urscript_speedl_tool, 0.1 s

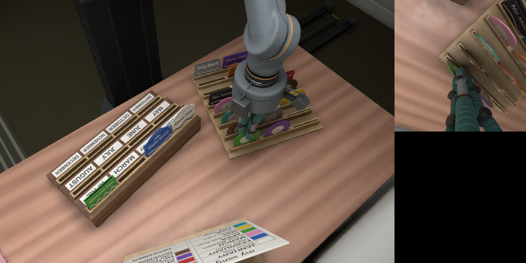R 122 686 444, -1 100 1, -35 -1 94, 7. Base. Camera 764, 0 84 54, 100 0 0

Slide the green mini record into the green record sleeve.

speedl(in_tool([0.060, -0.005, -0.174, 0.03, 0.00, -0.17]), a=5)
rq_move(247)
set_base([0.000, 0.000, 0.00])
